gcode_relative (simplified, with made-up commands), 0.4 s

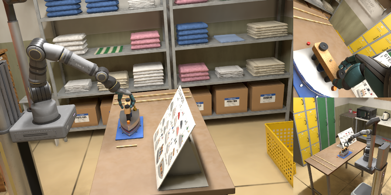R 502 -38 147, -3 -2 -100, 97 23 -3, 31, tips 13 18 104, 20 62 105, 6 61 105. Base. Camera 641 -1437 728, -2 93 -36, 100 -1 -9

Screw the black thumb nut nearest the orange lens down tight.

G91 G1 X0.3 Y-0.8 Z1.5 A0.0 B-0.6 C44.4 S31.0
M100 (index) 0.1 -1.1 -0.5
